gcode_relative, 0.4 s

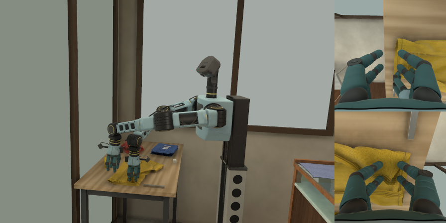R 492 87 831, 0 0 -100, 15 99 0, 29, tips 19 -23 131, 19 23 131, -19 23 131, -19 -24 131. L 605 136 907, 7 -1 -100, -15 -99 0, 30, tips 19 23 131, 19 -23 131, -19 -24 131, -19 23 131. Base. Camera 392 1498 1450, -5 -99 -16, -100 5 4

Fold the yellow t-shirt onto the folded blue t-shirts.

T1 G91 G1 X0.3 Y0.6 Z23.6 A-0.1 B-0.2 C-0.3 S29.4
T2 G91 G1 X0.0 Y0.0 Z0.0 A0.0 B0.0 C0.0 S30.5
